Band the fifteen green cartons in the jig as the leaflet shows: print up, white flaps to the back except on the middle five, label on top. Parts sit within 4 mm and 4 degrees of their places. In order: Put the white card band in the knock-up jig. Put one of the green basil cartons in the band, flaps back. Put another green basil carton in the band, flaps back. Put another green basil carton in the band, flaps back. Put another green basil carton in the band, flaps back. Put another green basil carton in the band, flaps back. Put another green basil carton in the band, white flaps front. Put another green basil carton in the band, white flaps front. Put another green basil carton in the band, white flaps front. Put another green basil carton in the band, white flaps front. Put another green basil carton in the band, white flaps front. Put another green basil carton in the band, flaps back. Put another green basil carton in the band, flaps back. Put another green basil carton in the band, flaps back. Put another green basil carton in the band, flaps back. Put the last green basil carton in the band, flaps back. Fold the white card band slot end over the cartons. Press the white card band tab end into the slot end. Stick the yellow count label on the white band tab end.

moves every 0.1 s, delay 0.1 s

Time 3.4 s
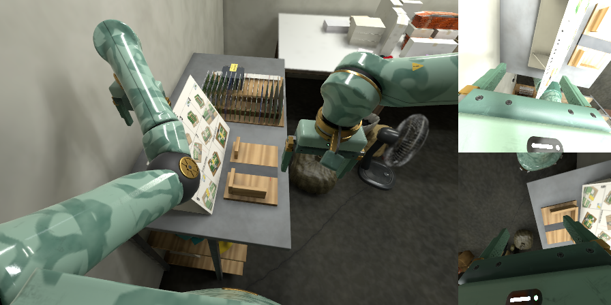C551 R546601317500600499401500515110e606522285 L445603358499600500599501486110e476578299 E508551

hold
B500497500
B500489500
B500479500
R504500499 B500469500
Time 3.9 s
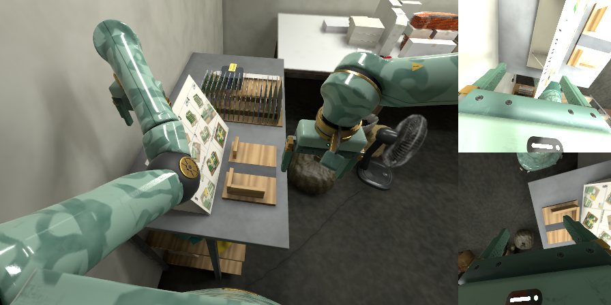C551 R546601316500600499401500514110e606522285 L445603358500600500599500486110e476578299 E508551

L504498499 B500461500
B500456500
B500453500
B500452500
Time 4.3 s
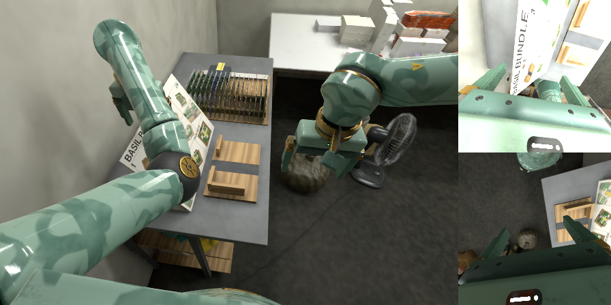C551 R546601317500600499401500514110e606522285 L445603358499600500599501486110e476578299 E508551

B500454500
B500459500
B500466500
B500476500
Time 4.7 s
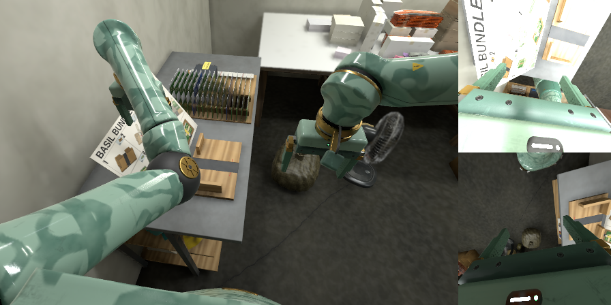C551 R545601317499600499401500514110e605522285 L445603358499600500599501486110e475578299 E508551

B500486500
B501494501
B501496505
B502492510
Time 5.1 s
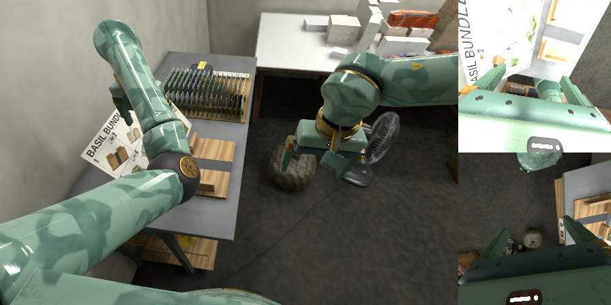C551 R546601317500600499401500514110e606522285 L445603358499600500599501486110e476578299 E508551

B503487516
B505483523
B506479529
B507474534
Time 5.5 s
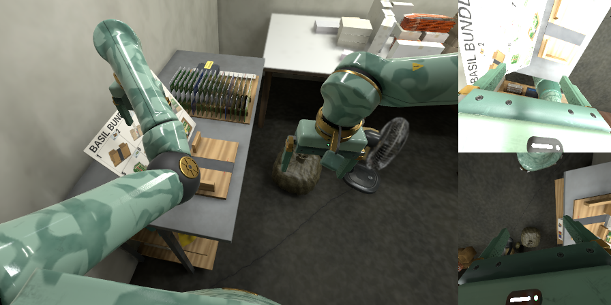C551 R546601317500600499401500514110e605522284 L445603358499600500599501486110e475578299 E508551

B508470540
B509465545
B511461550
B512458555
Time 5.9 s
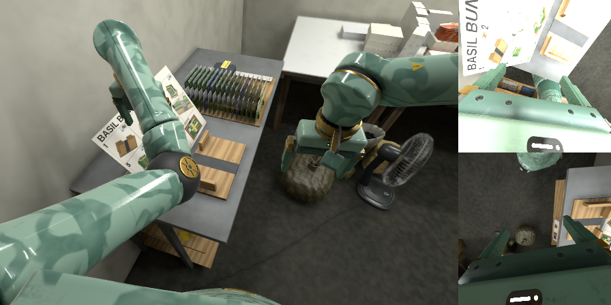C551 R546601317500600499401500514110e605522283 L445603358500600500599500486110e475578299 E508551

B513454559
B515451564
B516449568
B516446570
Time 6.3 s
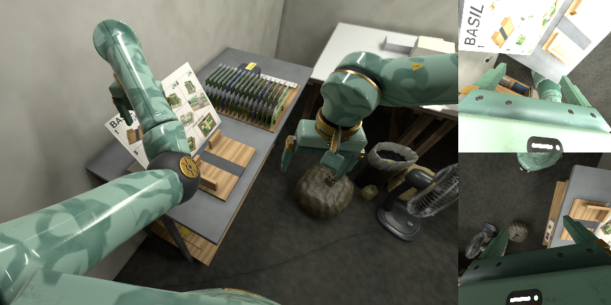C551 R546601317500600499401500514110e605522282 L445603358499600500599501486110e475578299 E508551

B517443574
B518441577
B518440579
B519438582
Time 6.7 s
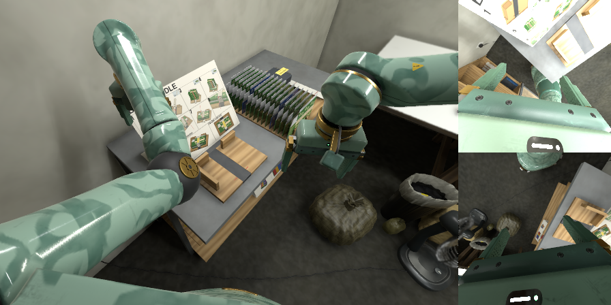C551 R546601317500600499401500514110e604522282 L445603358499600500599501486110e475578300 E508551

B520437582
B520436584
B520435585
B520436584
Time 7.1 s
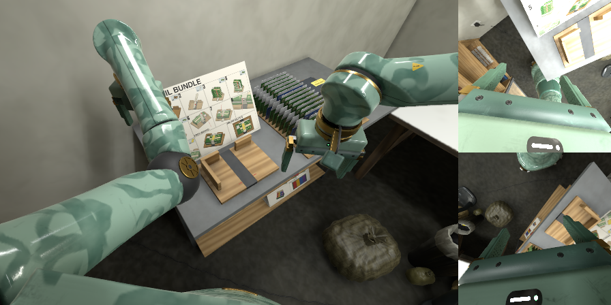C551 R546601317500600499401500514110e604522281 L445603358499600500599501486110e474578300 E508551

B520436584
B520436583
B520437582
B520438582
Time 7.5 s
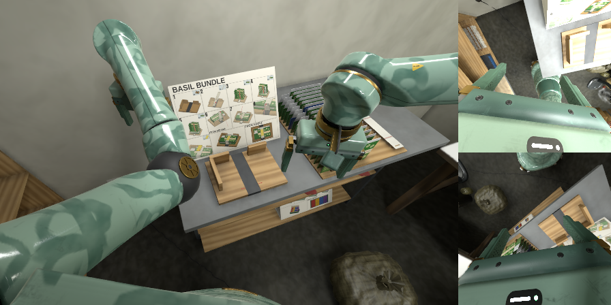C551 R546601317500600499401500514110e604522281 L445603358500600500599501486110e475578300 E508551

B519439579
B517441576
B517443575
B517446571
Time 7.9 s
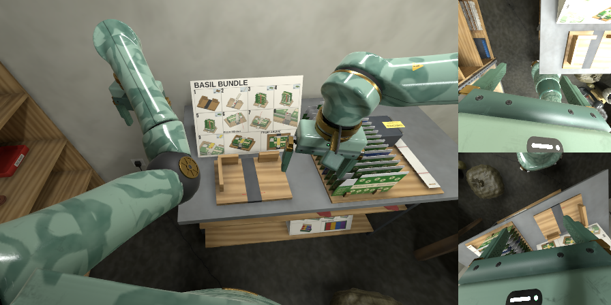C551 R546601317500600499401500514110e606522285 L445603358499600500599501486110e476578299 E508551

B515449567
B514451564
B514454559
B512458554
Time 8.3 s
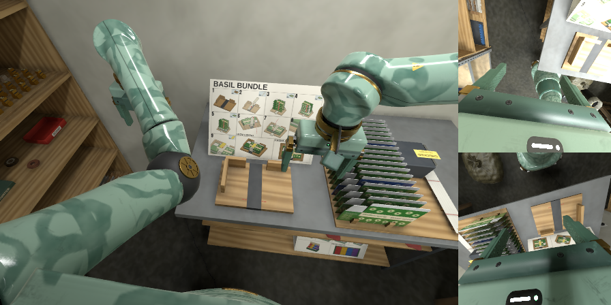C551 R546601317500600499401500514110e605522282 L445603358499600500599501486110e475578299 E508551

B511461551
B510465545
B508469540
B507474534
